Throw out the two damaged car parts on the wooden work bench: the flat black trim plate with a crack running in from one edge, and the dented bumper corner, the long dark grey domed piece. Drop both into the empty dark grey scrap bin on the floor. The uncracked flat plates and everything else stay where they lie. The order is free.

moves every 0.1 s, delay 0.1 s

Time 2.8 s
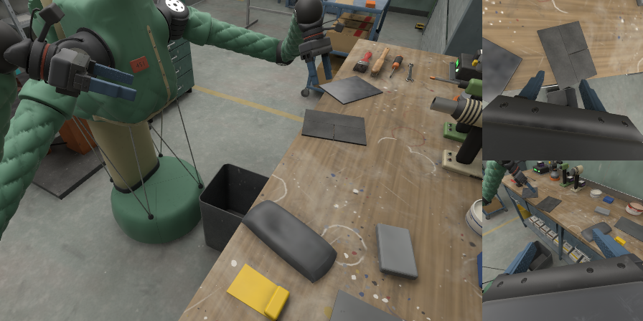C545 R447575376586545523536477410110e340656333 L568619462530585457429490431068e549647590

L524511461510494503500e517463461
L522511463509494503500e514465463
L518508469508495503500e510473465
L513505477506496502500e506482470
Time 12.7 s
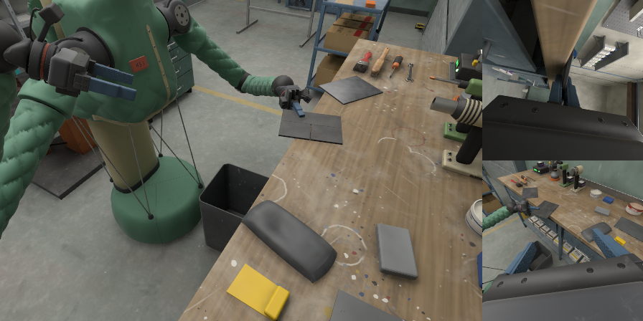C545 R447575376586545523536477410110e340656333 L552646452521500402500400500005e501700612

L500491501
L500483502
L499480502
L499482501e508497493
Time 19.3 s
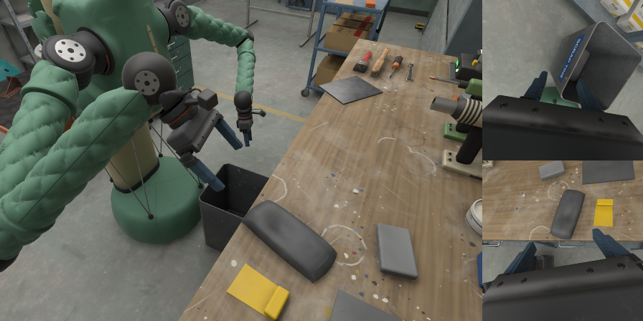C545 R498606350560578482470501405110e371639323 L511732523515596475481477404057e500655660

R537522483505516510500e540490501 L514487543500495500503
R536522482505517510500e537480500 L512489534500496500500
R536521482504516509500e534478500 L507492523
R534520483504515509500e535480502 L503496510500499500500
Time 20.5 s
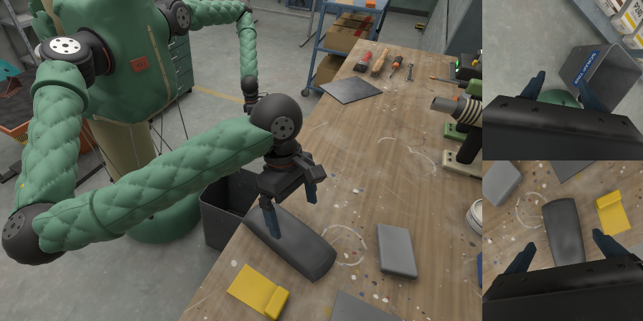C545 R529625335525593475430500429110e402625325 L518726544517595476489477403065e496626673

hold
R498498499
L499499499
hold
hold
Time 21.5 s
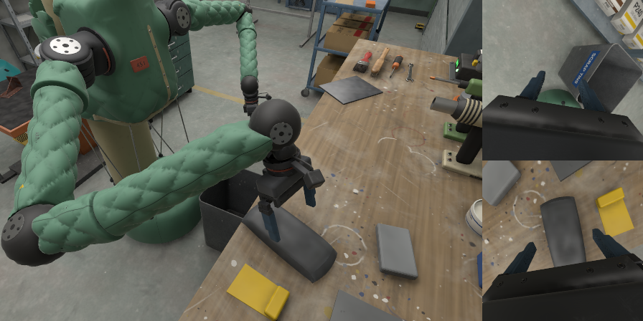C545 R529630335525594475430500429110e401627325 L518726544517595476489477403065e496626673

R499530502
R499524502
R499518500
R499513500
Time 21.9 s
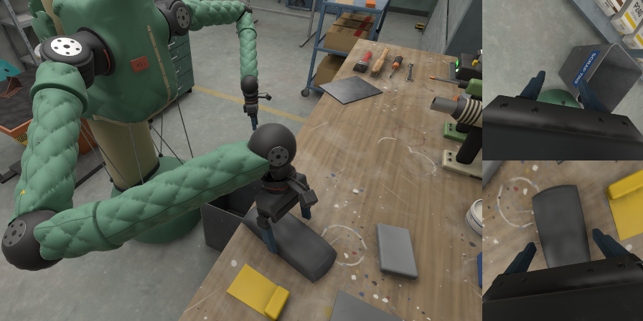C545 R529642336525594476430500429110e398632325 L518726544517595476489477403065e496626673

R499507500
hold
hold
R499500499501501500460
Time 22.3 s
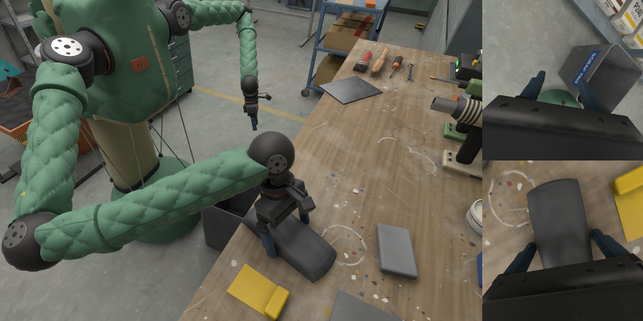C545 R529646336525594475430500428110e397634325 L518726544517595476489477403065e496626673

R499500499501501500460
R499500500500500500460
R499500501500500500460
R499499500500500500490
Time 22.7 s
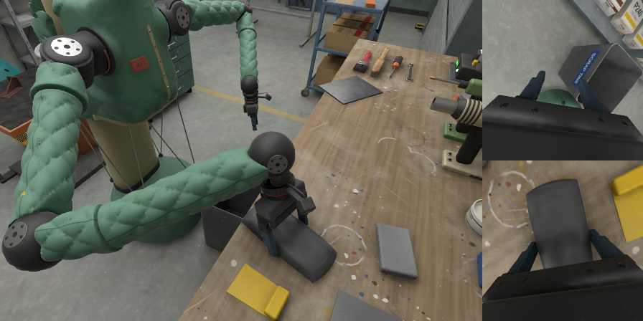C545 R529646336525594475430500429099e398634325 L518726544517595476489477403065e496626673

R499492500500500500490
R499484500500500500490
R499475500
R498473500
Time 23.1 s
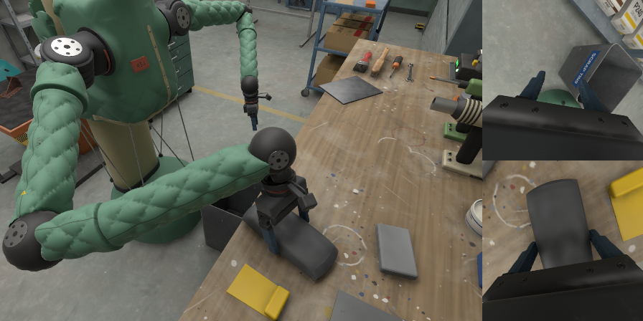C545 R529642336525594475430500429099e398633325 L518726543517596476489477403065e496626673

R498476500
R499481500
R499489500
hold
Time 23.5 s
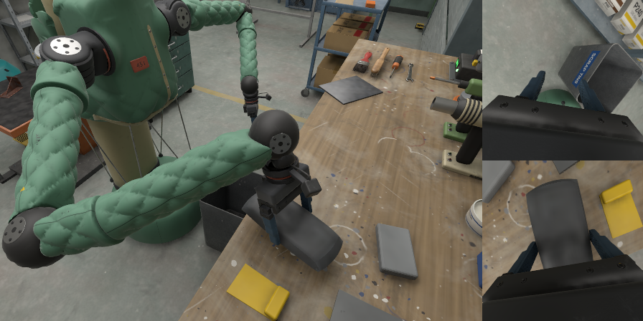C545 R529633336525594475430500429099e400629325 L518726544517595476489477403065e496626673

hold
R489498509501500500500
R479498519
R470498529501500499500
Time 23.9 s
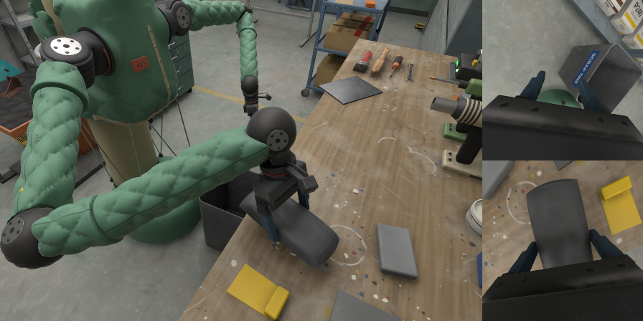C545 R526633338525594476430500429099e400629325 L519726543517595476489477403065e496626673

R464498535502499499500e476496494
R460499538503499500500e472488492
R458499540e475491494
R458500541503500500500e479498497
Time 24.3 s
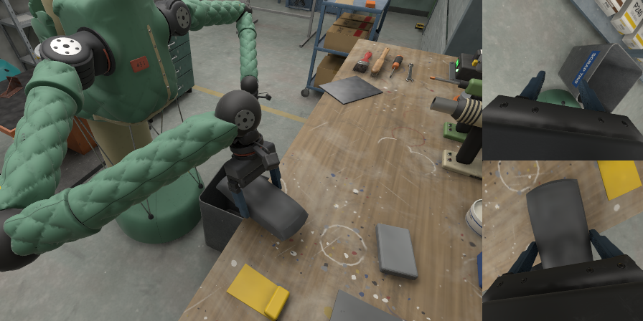C545 R511633353526594478430503428099e389627322 L518726544517595476489477403065e496626673

R458501542
R459503543503499500500
R462507545503499501500
R467514546503499501500
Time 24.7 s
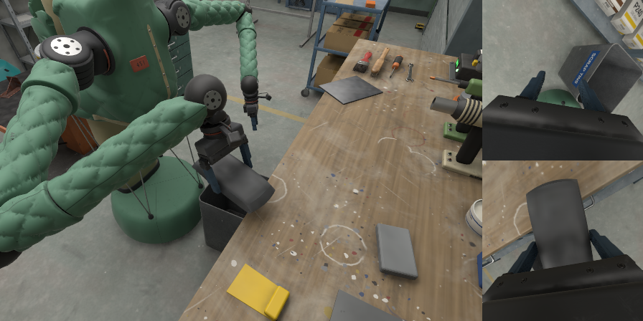C545 R494634371527595481431505428099e380626321 L518726544517595476489477403065e496626673

R473521547503499500500
R481527545503500500500
R487534545503500500500
R495538542503499500500
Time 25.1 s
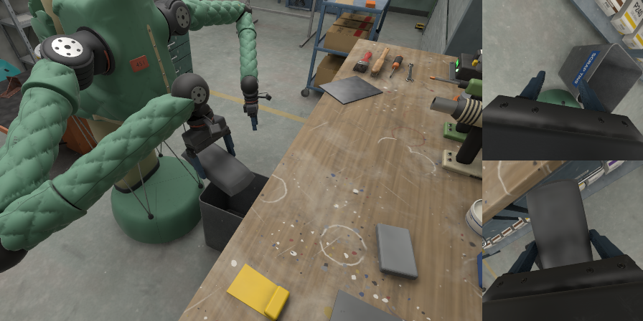C545 R485644391527595485431508428099e378631322 L518726544517595476489477403065e496626673

R500542539503499500500e518526509
R504543536503499499500
R506544535503499499500
R507544535503499499500
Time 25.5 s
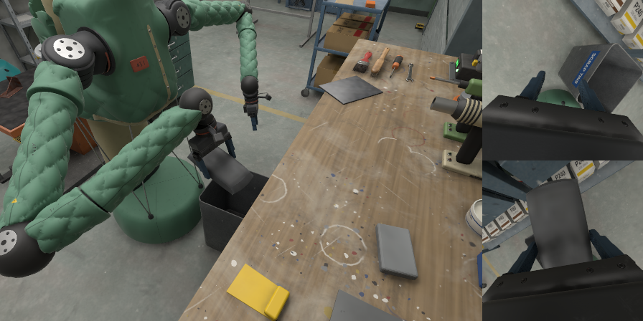C545 R485663407527596489432511428099e385642326 L518726544517595476489477403065e496626673

R508543534
R508544534502500500500
R508544534503500500500
R507545534503499499500
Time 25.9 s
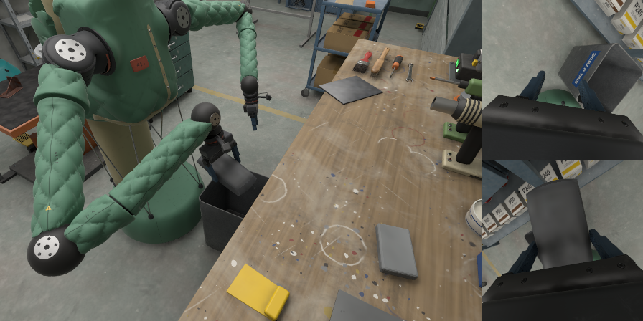C545 R489682422527596492432513428099e394657333 L518726544517595476489477403065e496626673

R507544534503499499500e513530520
R507543533e514528520
R508543533502499499500
R508544535503499499500
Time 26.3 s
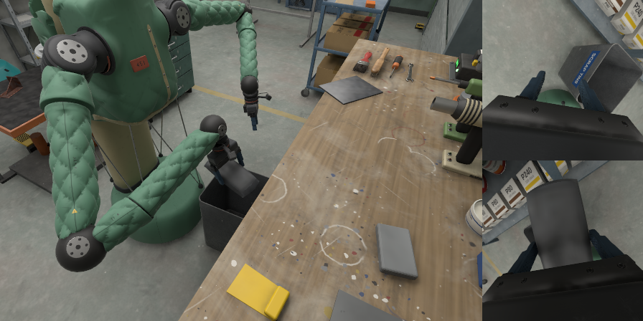C545 R493702437528596496433516427099e400670341 L518726544517595476489477403065e496626673

R507543534
R507544533503500499500
R507544533e509526524
R507546531502499499500
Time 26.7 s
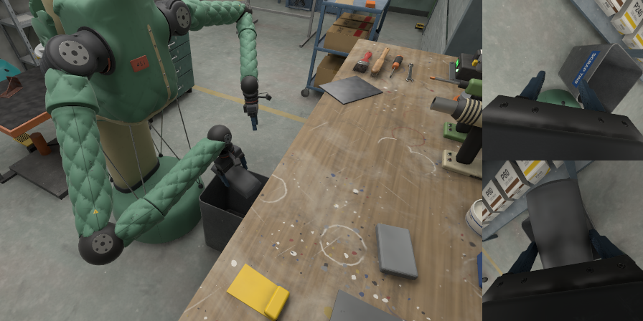C545 R497722451529596500434520428099e404683352 L518726544517595476489477403065e496626673

R507547529502499500500
R506548524502500500500
R504548520502500499500e499520520
R502549515e497517517
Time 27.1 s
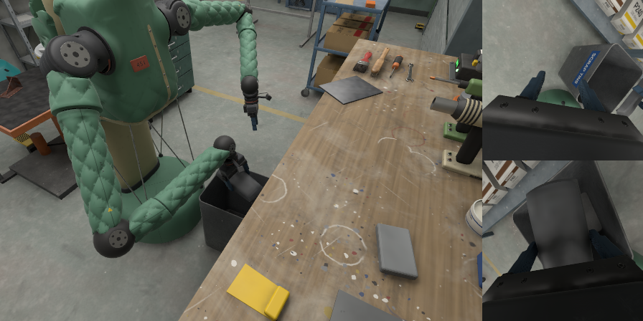C545 R500743463529596502434521428099e406694363 L518726544517595476489477403065e496627673

R502550510e496516516
R501549506501500500500e495514514
R500545503e495512512
R499538501e495510510
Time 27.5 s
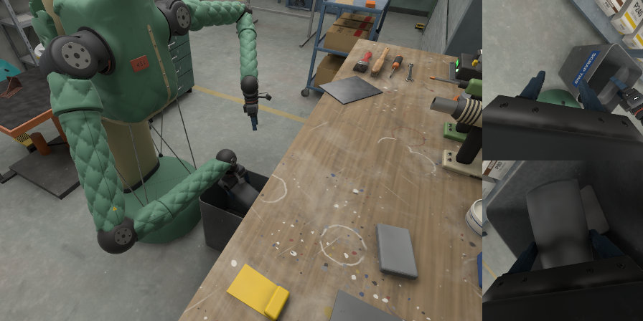C545 R501764467529596503434522428099e404701369 L518726544517595476489477403065e496627673

R499527500500500499511e497507508
R500514499
hold
hold
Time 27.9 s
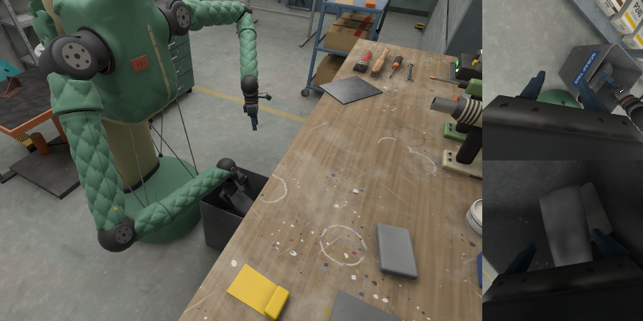C545 R501775467530595503435523428110e402704372 L518726544517595476489477403065e496627673

hold
hold
hold
hold
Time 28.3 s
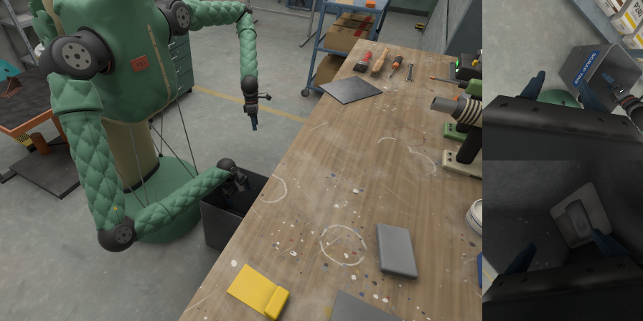C545 R501775467530595503435523428110e402704372 L518726544517595476489477403065e496627673

R500499501
hold
R500498500
hold
hold
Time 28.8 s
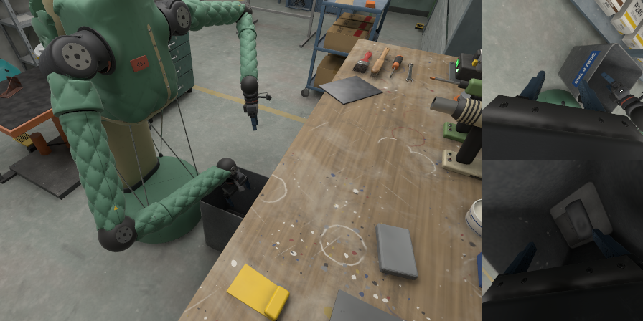C545 R501775468530595503435523428110e402704372 L518726544517595476489477403065e496627673

R498489500
R496478500
R494467499
R493459499
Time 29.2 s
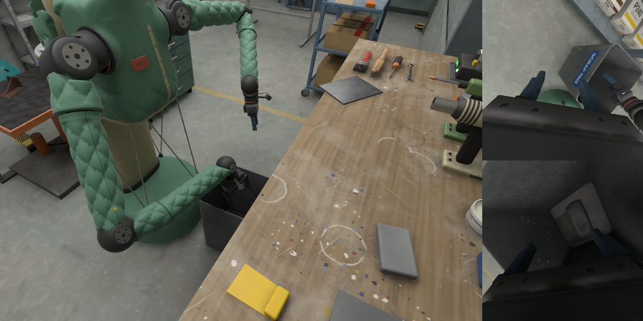C545 R500770467530595503435523428110e402703371 L518726544517595476489477403065e496627673

R492453498e506488488
R492453499e508487488
R491451499
R491451499
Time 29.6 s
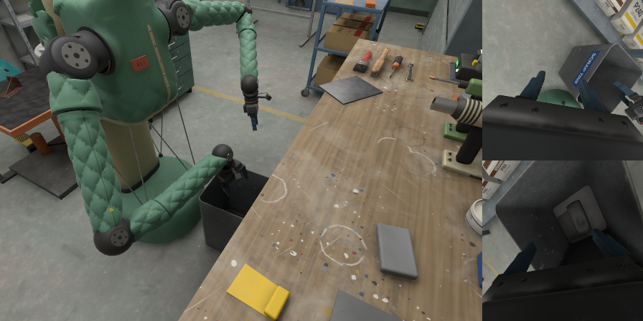C545 R497752467530595503435523428110e403699366 L518726544517595476489477403065e496627673

R492454499
R493460499e510490493
R494468499
R496475499
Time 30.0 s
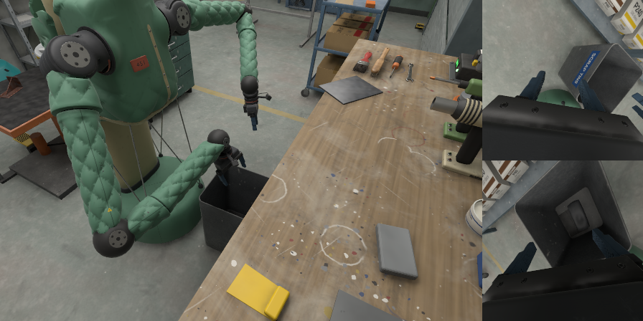C545 R494733467530595504435523428110e405695363 L518726544517595476489477403065e496627673

R497487500
hold
hold
hold
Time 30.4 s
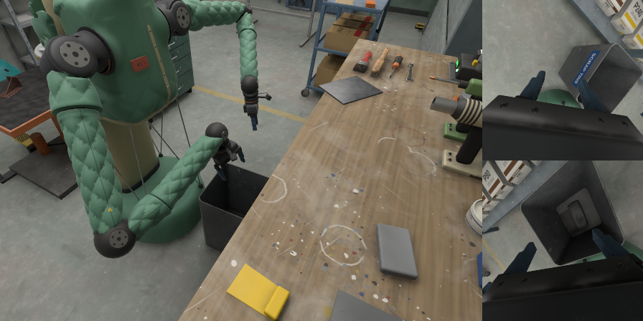C545 R493727467530595503434523428110e407693362 L518726544517595476489477403065e496627673

hold
hold
hold
hold
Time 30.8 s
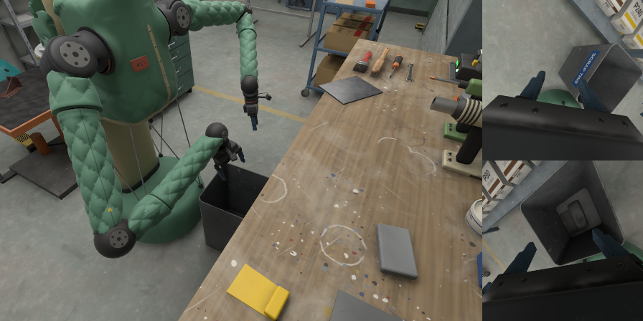C545 R493727467530595503435523428110e407693362 L518726544517595476489477403065e496627673

hold
hold
hold
hold
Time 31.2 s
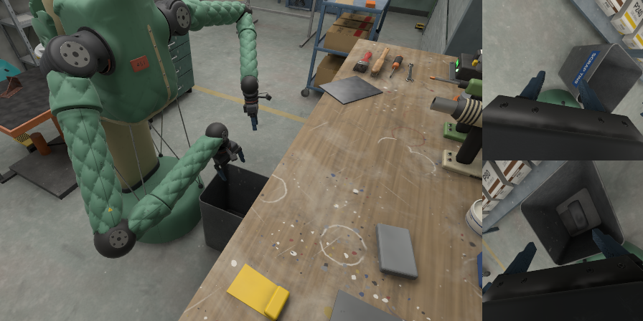C545 R493727467530595503435523428110e407693362 L518726544517595476489477403065e496627673

done
